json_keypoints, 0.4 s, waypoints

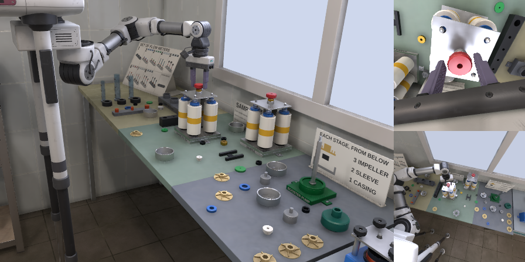R 699 -131 228, 1 -1 -100, -43 90 -1, 49. Base. Camera -41 -1379 588, 47 80 -36, 87 -50 4
{"arm": {"points": [698.6, -129.3, 348.0, 713.9, -161.7, 228.4, 684.5, -99.6, 227.6]}, "base": [0.0, 0.0, 0.000]}

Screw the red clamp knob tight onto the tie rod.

{"arm": {"points": [699.1, -129.1, 348.3, 729.1, -147.6, 228.6, 669.8, -112.9, 228.1]}}
